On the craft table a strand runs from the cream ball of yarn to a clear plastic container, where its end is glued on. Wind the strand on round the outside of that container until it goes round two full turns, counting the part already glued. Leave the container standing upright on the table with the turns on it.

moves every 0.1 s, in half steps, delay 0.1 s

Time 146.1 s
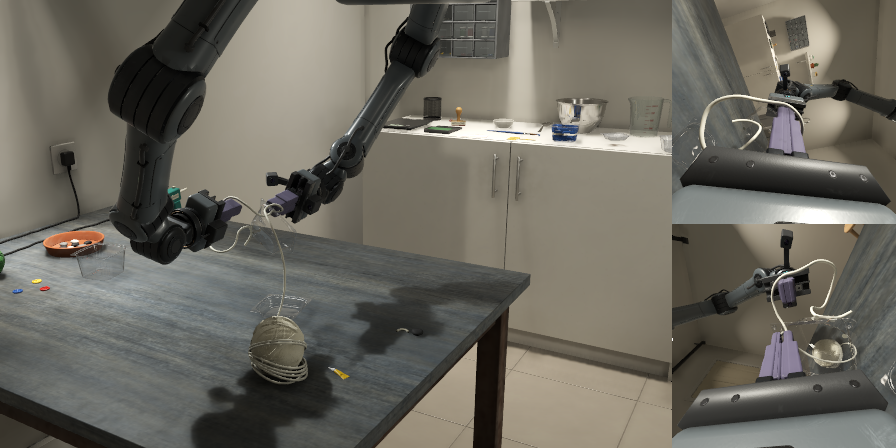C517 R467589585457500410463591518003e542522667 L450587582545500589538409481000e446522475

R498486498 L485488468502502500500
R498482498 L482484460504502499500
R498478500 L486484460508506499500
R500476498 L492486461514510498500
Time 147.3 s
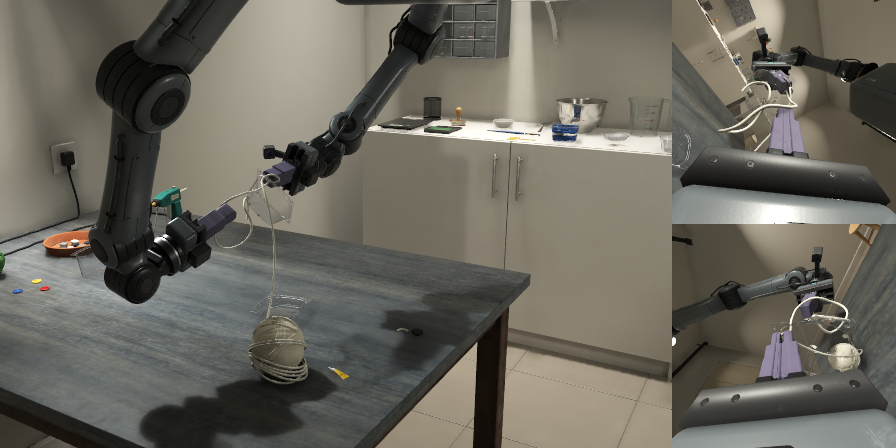C517 R466574583457500410463591518003e545515674 L452585565564468570523422442003e438522490

R498474498 L519504517518514497540
R500476498 L514500524514510498540
R499478496 L513498528510506498540
R500480498 L513496532504504499531
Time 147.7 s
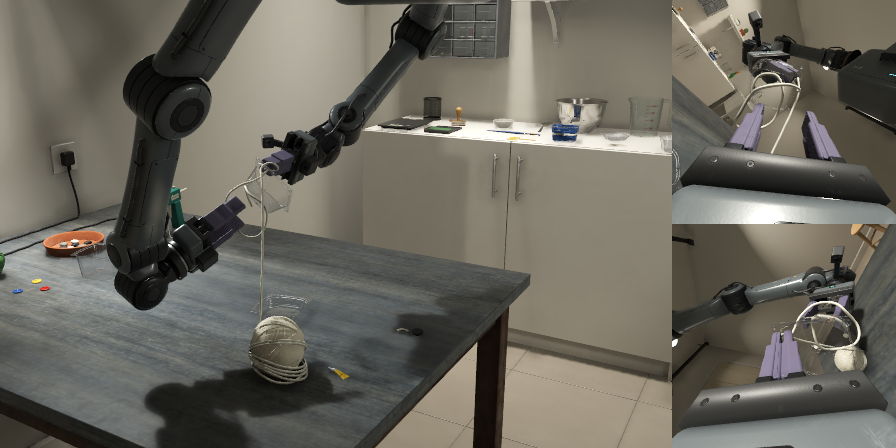C517 R466568583457500410463591518003e546512677 L456585570570458558516430430068e443527508

R498484498 L511490531
R498488498 L508486527500500500500
R498492498 L505488517
R500496500 L506490511
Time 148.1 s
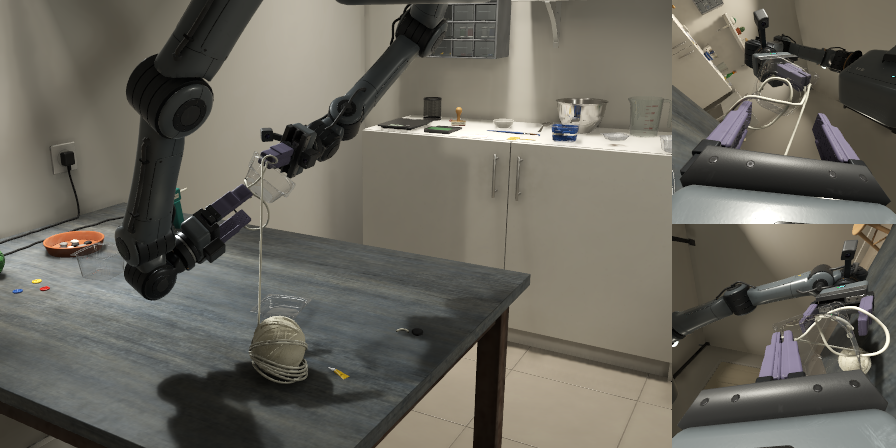C517 R466565582457500410462591518003e546512678 L458583575570458557515430430084e442527509

L503494506
hold
hold
hold
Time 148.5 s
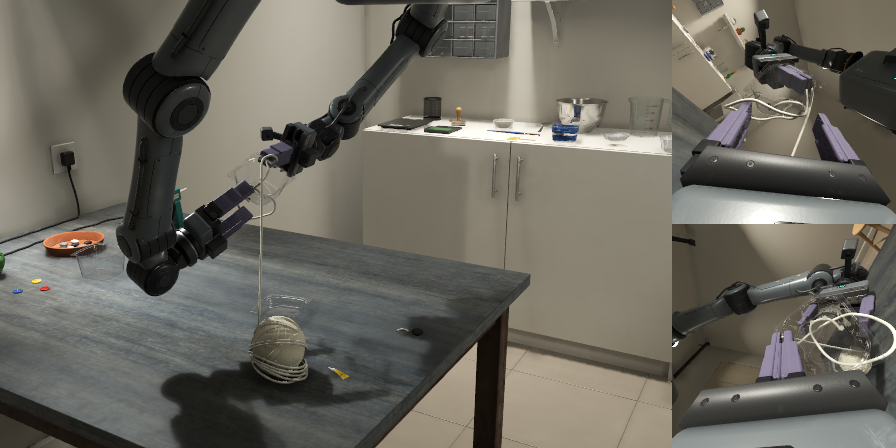C517 R466565583457500410463591518003e547511678 L458582576570458557515430430084e441526508

hold
hold
hold
hold
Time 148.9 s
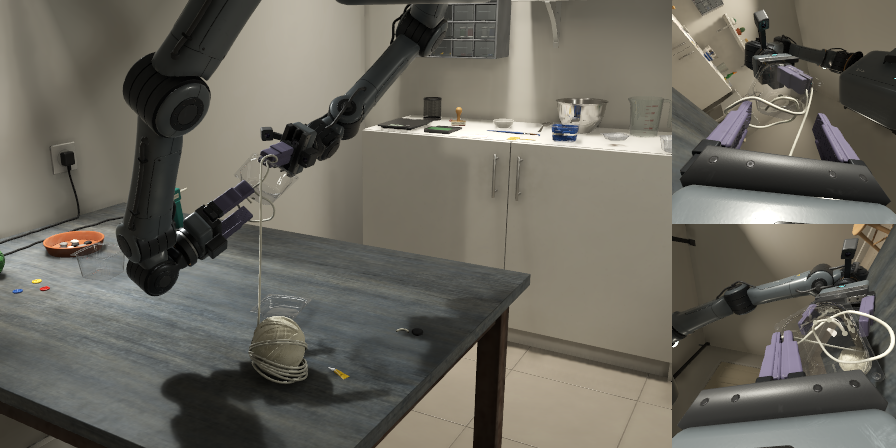C517 R466565583457500410463591518003e547511678 L458582576570458557515430430084e441526508

hold
hold
hold
hold
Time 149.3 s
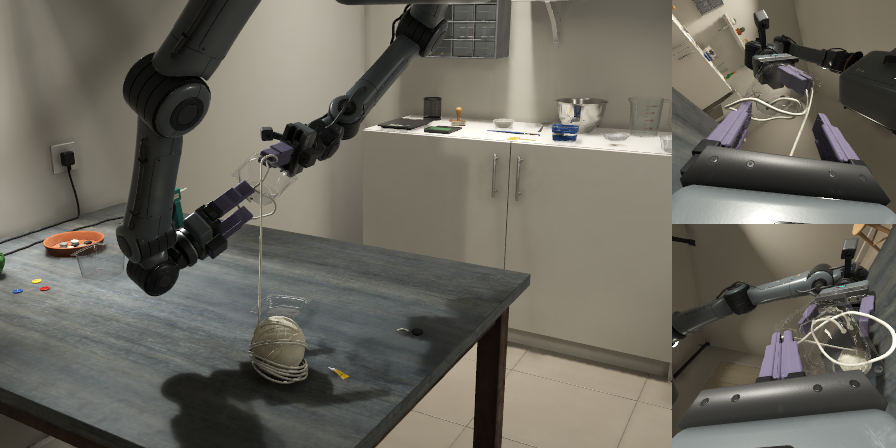C517 R466565583457500410463591518003e547511678 L458582576570458557515430430084e441526508

hold
hold
hold
hold
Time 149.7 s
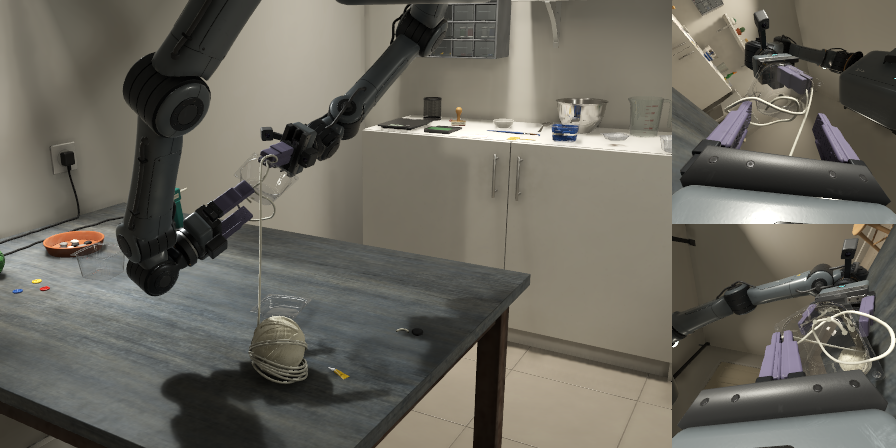C517 R466565583457500410463591518003e547511678 L458582576570458557515430430084e441526508

hold
hold
hold
hold
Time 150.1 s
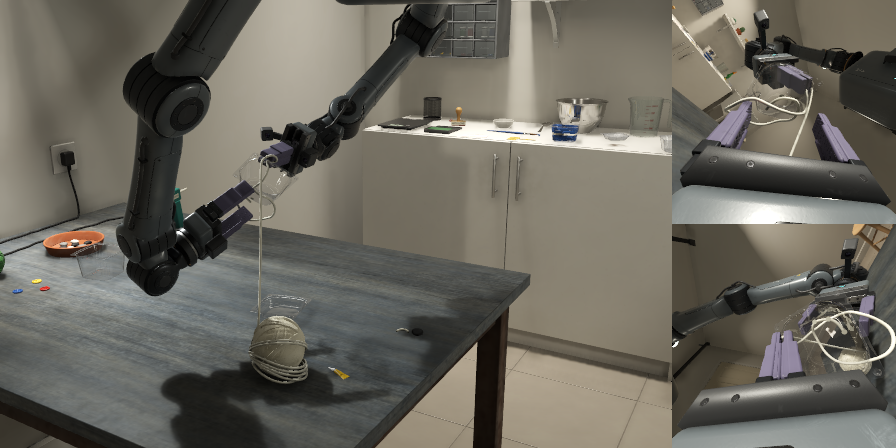C517 R466565583457500410463591518003e547511678 L458582576570458557515430430084e441526508

hold
hold
R500502500 L500502500
R500512500e498512500 L500512500e499512504
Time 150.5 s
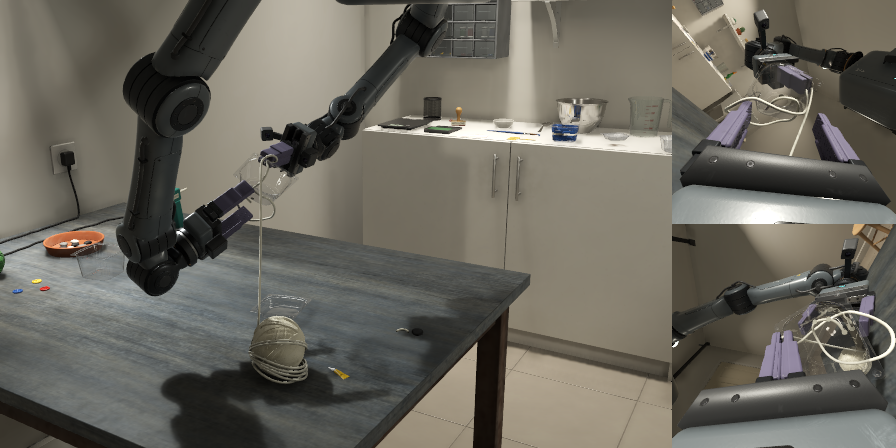C517 R466565583457500410463591518003e547511678 L458582576570458557515430430084e441526508

R500528500e498528502 L500528500e497528505
R500542500e500540500 L500542500e501540504
R500546500e500542498 L500546500e505544505
R500542500e500540500 L500540500e502542502
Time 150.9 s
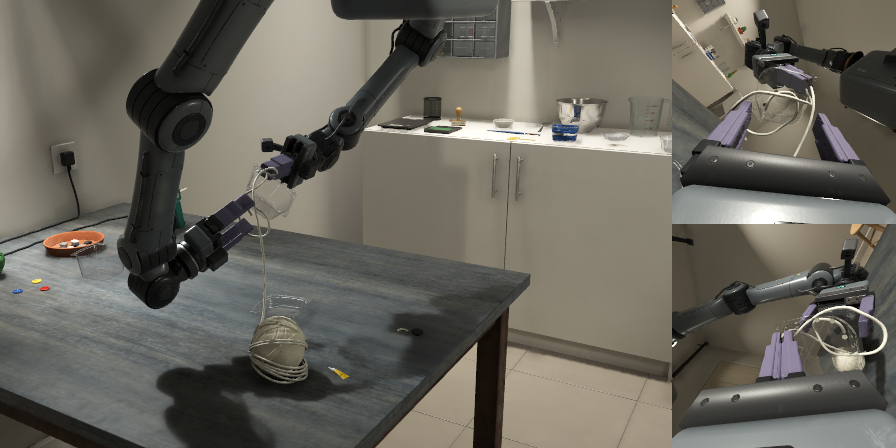C517 R466572583457500410463591518003e546517678 L458589576570458557515430430084e441532509

R500528500e503534504 L500528502e493532491
R500512500 L498512500e493516491
hold
L500500500
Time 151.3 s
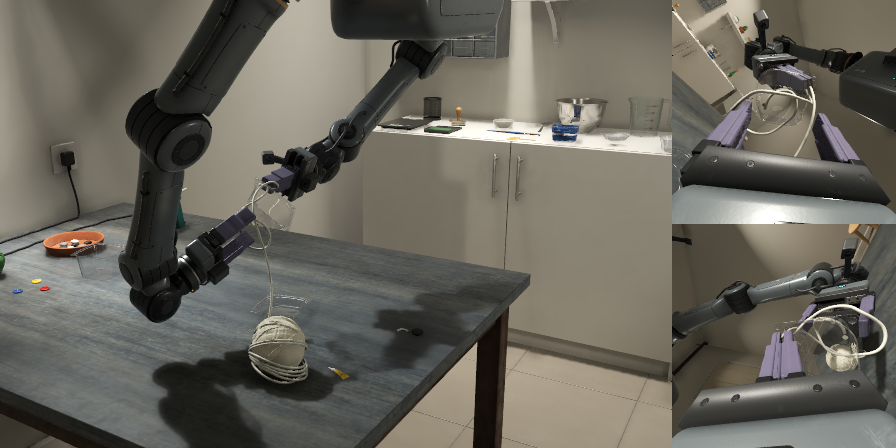C517 R466577583457500410463591518003e546524678 L458594576570458557515430430084e441538508

hold
hold
hold
hold
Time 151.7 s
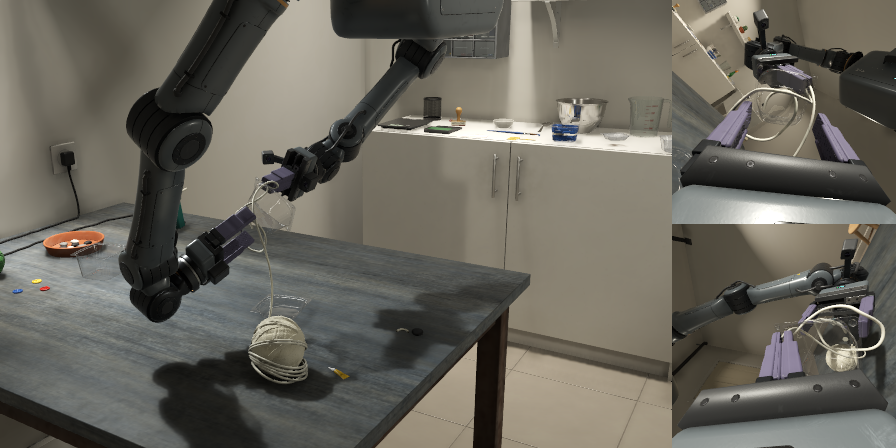C517 R466577583457500410463591518003e546524678 L458594576570458557515430430084e441538508

hold
hold
hold
hold
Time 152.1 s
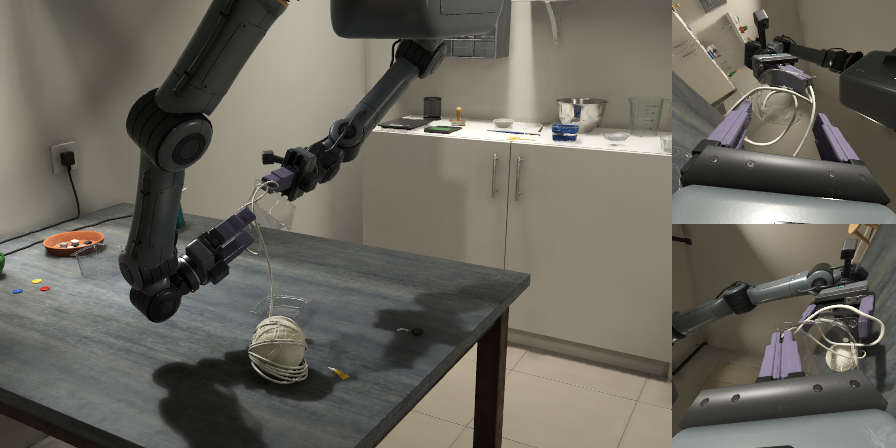C517 R466577583457500410463591518003e546524678 L458594576570458557515430430084e441538508

hold
hold
hold
hold
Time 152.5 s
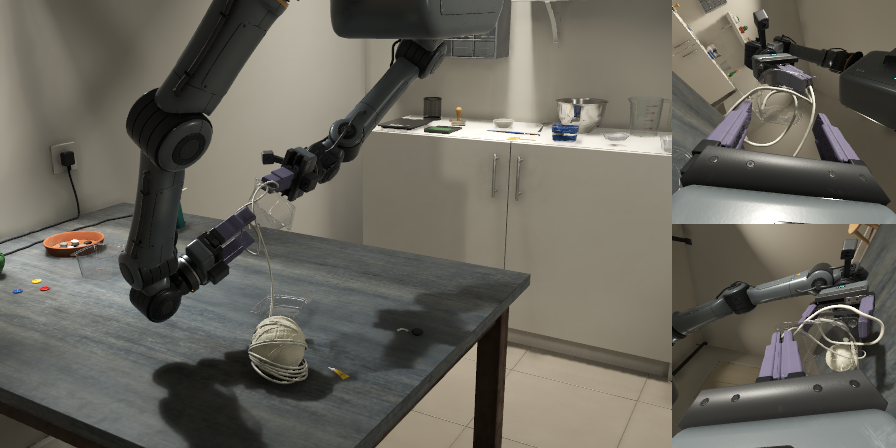C517 R466577583457500410463591518003e546524678 L458594576570458557515430430084e441538508

hold
hold
hold
hold
